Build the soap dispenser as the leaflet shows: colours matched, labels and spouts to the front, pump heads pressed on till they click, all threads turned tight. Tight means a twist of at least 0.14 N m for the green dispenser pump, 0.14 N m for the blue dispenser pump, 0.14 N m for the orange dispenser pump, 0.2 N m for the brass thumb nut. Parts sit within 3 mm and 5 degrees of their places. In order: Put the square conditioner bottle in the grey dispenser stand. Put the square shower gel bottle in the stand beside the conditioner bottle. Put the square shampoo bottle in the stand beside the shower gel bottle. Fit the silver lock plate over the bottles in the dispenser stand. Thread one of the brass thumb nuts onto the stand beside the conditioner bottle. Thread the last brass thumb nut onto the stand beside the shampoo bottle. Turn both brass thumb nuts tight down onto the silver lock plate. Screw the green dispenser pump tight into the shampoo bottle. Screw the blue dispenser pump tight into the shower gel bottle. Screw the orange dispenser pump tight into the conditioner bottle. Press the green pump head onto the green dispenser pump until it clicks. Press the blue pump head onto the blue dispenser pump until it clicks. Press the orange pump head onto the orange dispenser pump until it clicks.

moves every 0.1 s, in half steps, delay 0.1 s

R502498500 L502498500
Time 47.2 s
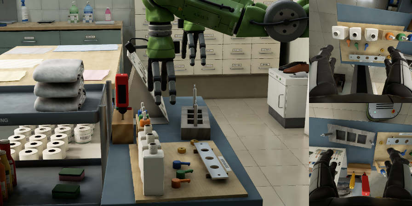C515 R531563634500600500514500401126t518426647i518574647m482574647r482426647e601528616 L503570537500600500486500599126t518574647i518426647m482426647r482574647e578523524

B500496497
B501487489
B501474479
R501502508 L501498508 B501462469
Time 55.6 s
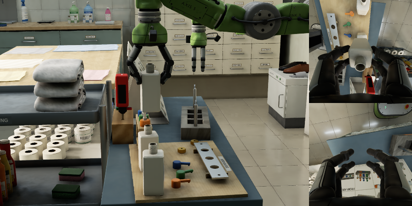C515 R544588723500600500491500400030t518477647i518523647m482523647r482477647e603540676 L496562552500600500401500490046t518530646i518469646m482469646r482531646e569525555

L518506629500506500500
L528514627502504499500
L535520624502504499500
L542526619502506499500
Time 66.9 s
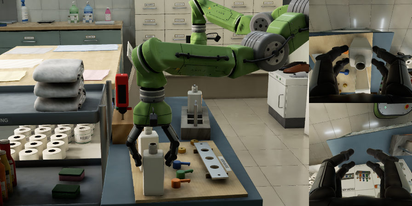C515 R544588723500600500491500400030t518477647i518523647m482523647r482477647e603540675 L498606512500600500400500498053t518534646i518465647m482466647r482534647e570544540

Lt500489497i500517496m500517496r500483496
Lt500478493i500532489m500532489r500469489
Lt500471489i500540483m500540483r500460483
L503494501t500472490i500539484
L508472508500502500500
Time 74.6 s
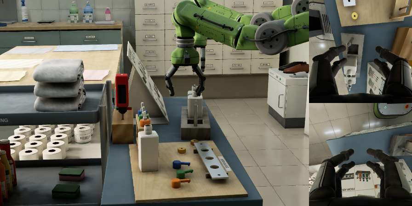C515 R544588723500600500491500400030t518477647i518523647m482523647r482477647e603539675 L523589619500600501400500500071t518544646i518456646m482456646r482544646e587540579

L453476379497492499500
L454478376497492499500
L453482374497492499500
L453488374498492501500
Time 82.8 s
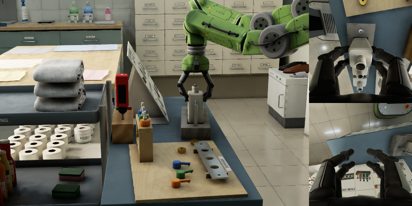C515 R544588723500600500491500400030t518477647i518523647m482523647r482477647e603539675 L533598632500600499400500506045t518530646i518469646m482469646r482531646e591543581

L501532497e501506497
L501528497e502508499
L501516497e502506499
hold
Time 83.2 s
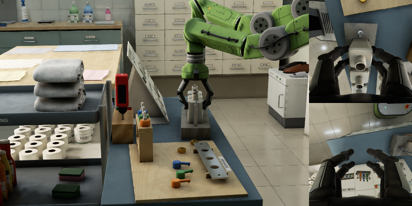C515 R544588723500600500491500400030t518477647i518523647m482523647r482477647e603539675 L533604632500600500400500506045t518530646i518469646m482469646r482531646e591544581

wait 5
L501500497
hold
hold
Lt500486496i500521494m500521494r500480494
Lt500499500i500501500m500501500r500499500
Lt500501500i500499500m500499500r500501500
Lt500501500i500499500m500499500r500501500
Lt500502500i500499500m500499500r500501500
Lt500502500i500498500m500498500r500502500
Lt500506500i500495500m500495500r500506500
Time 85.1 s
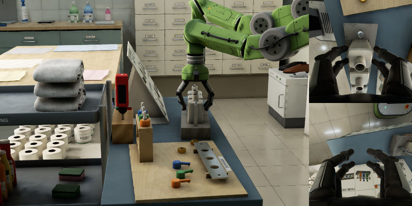C515 R544588723500600500491500400030t518477647i518523647m482523647r482477647e603539675 L533605632500600500400500506061t518538646i518462646m482462646r482538646e591545581

L502454499
L502428499
L503414497
L503408497500500500500
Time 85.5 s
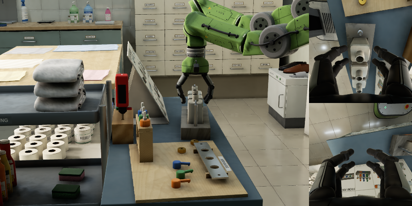C515 R544588723500600500491500400030t518477647i518523647m482523647r482477647e603539675 L533596632500600500400500506062t518539647i518461646m482462646r482539647e591542581

L502406499
L502406499
L501406497
L501406497
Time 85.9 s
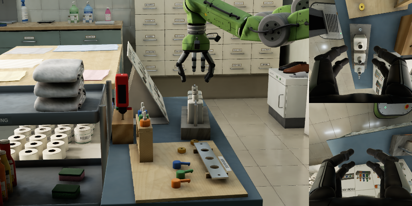C515 R544588723500600500491500400030t518477647i518523647m482523647r482477647e603539675 L533577632499600500400499506062t518539647i518461646m482461646r482539647e590533582

L503406497
L515426478499498498500
L537464443499496498500
L549506412498494501500
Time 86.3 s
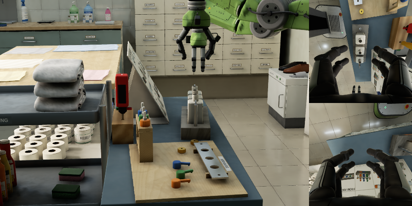C515 R544588724500600500491500400030t518477647i518523647m482523647r482477647e603539675 L534559630500600501400500505062t518539647i518461646m482461646r482539647e590522582

L551534396498494501500
L541554391499494498500
L525570389498494496500
L509580394497494497500
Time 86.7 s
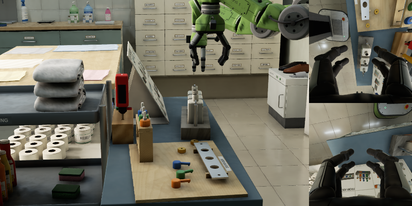C515 R544588723500600500491500400030t518477647i518523647m482523647r482477647e603539675 L543564611499600501400499501062t518539647i518461646m482461646r482539647e603530569

L497586397497494499500
L492588399497494499500e536544472
L490588400497494499500
L489588403498494501500
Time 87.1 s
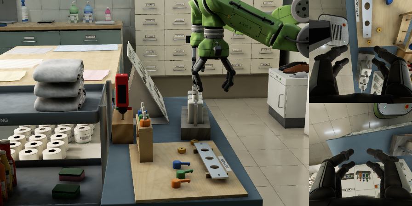C515 R544588723500600500491500400030t518477647i518523647m482523647r482477647e603539676 L543581589500600500400500497062t518539647i518461646m482461646r482539647e611541561

L487588403499494503500
L485586404499494503500
L486584406498494501500
L488572420
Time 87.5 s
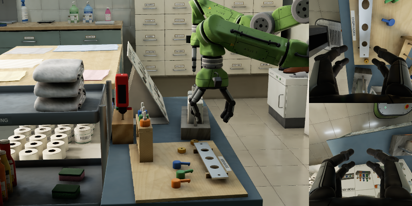C515 R544588723500600500491500400030t518477647i518523647m482523647r482477647e603540676 L540599569500600500400500492062t518539647i518461646m482461646r482539647e615548558

L492554440499496503500
L497534462
L501514482
hold
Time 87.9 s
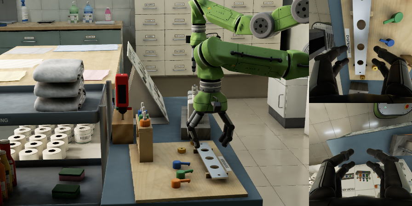C515 R544588723500600500491500400030t518477647i518523647m482523647r482477647e603540676 L538611556500600501401500490062t518539647i518461646m482461646r482539647e615552558

hold
hold
hold
hold
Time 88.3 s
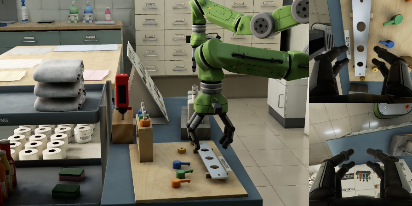C515 R544588723500600500491500400030t518477647i518523647m482523647r482477647e603540676 L538612556500600500401500490062t518539647i518461646m482461646r482539647e615552558

hold
L500524500e497496499
L500548500
L502554499
L502546499
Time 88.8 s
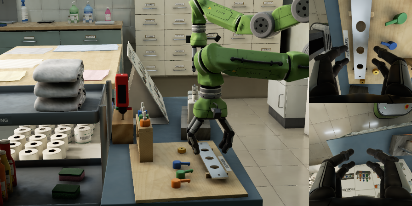C515 R544588723500600500491500400030t518477647i518523647m482523647r482477647e603539676 L538617556500600500401500490062t518539647i518461646m482461646r482539647e615552558

L502528499
hold
hold
hold
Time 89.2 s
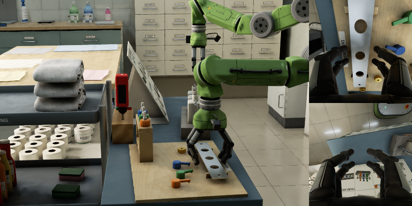C515 R544588723500600500491500400030t518477647i518523647m482523647r482477647e603539676 L538623556500600500401500490062t518539647i518461646m482461646r482539647e615554558

hold
Lt500497500i500503501m500503501r500497500
Lt500491500i500508501m500508501r500492500
Lt500488499i500512500m500512500r500488499
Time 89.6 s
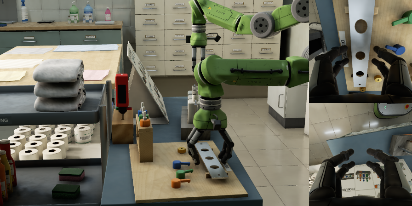C515 R544588723500600500491500400030t518477647i518523647m482523647r482477647e603539676 L538623556500600500401500490059t518537647i518462647m482463647r482538647e615554558

Lt500488500i500512500m500512500r500488500
Lt500493499i500511498m500510498r500489498
Lt500484495i500523492m500523492r500478493
L502494499t500475489i500536484m500536484r500465484
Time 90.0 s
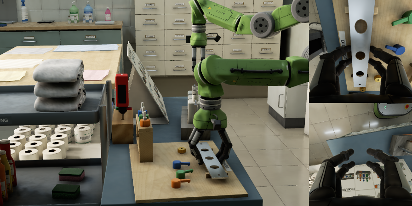C515 R544588723500600500491500400030t518477647i518523647m482523647r482477647e603539676 L538623556500600500401500490040t518528647i518472647m482472647r482528647e615554558

L501470502t500476490i500534486m500534486r500467486
L501444506t500478491i500532487m500532487r500469487
L500424520r500470488
L500416535499502498500r500469488
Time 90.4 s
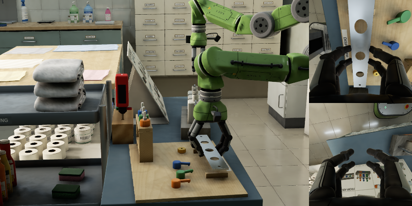C515 R544588723500600500491500400030t518477647i518523647m482523647r482477647e603539676 L538616557499600500401499490038t518526646i518473646m482473646r482527646e615553558

L497414560499504498500
L498420583502504499500
L497430601502506499500
L498440612501506497500
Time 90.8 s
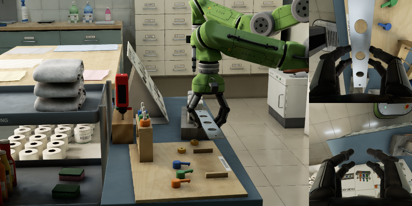C515 R544588723500600500491500400030t518477647i518523647m482523647r482477647e603539676 L537598571499600500400499492038t518526646i518473646m482473646r482527646e613548559

L496450619501506497500
L497458621502506499500
L496466623502508499500
L498470627502508499500
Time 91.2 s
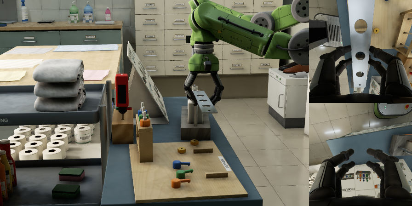C515 R544588723500600500491500400030t518477647i518523647m482523647r482477647e603539675 L536589596500600499400500497038t518526646i518473646m482473646r482527646e605544563

L498474627503506501500
L498478627503506501500
L497480625502506499500
L499482624502506499500
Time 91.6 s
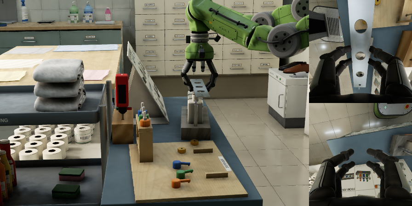C515 R544588723500600500491500400030t518477647i518523647m482523647r482477647e603539675 L535584622500600499400500501038t518526646i518473646m482473646r482527646e595541575

L499492620503506501500
L498506607503506501500
L499524570
L503536532
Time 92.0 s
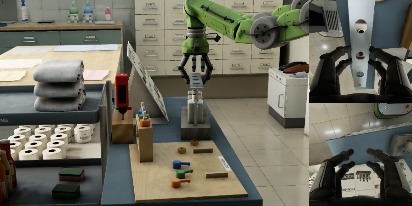C515 R544588724500600500491500400030t518477647i518523647m482523647r482477647e603539675 L534585646501600498400501506038t518526646i518473646m482473646r482527646e587537590

L503528507505502502500
hold
hold
hold
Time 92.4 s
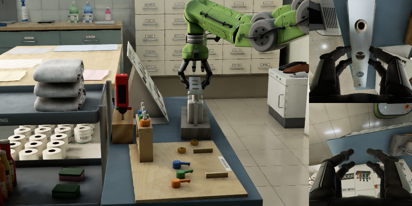C515 R544588723500600500491500400030t518477647i518523647m482523647r482477647e603539675 L534589648500600500400500506038t518526646i518473646m482473646r482527646e586540592

hold
hold
hold
hold
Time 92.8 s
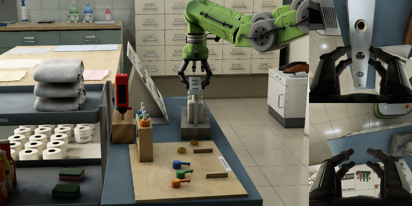C515 R544588724500600500491500400030t518477647i518523647m482523647r482477647e603539675 L534589648500600500400500506038t518526646i518473646m482473646r482527646e586540592

hold
hold
L501510497
L501522497
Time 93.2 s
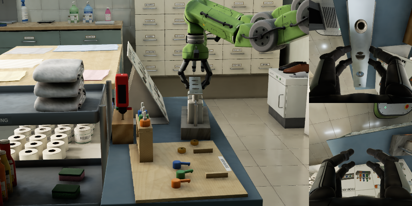C515 R544588723500600500491500400030t518477647i518523647m482523647r482477647e603539675 L534590648500600500400500506038t518526646i518473646m482473646r482527646e586540592

L503524497
L503516497500500500500
L503514497
L501514497
